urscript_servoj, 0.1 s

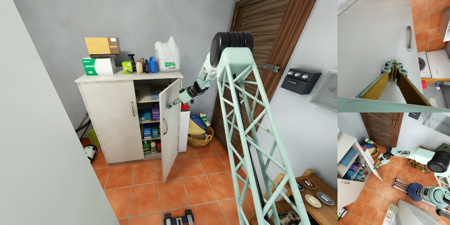R joints 11 50 80 64 51 -112, 1065 42 1143, 40 64 -66, -85 53 0, 0. Torso joints 221. Camera 69 197 1675, 85 -13 -51, -15 -99 0
servoj([0.1920, 0.8746, 1.3888, 1.1250, 0.8958, -1.9623])
rq_move(255)
set_torso([0.221])

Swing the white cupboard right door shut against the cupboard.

servoj([0.1390, 0.8856, 1.4014, 1.2654, 0.8225, -1.9938])
